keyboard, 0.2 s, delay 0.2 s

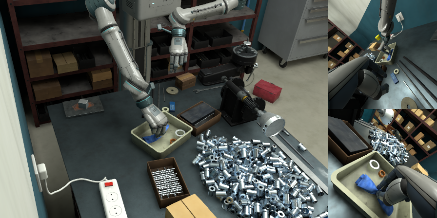R 34 907 998, 0 100 0, 81 0 -59, 0, tips 15 38 122, 24 51 120, 6 51 123, -8 29 64, -17 31 57. L 90 779 1290, 0 99 -13, 0 13 99, 15, tips 15 -32 122, 24 -63 123, 6 -63 123, -8 -31 78, -18 -32 70. Camera 932, 4 62 79, 100 -6 0

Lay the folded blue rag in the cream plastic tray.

R> d1 f1 w1
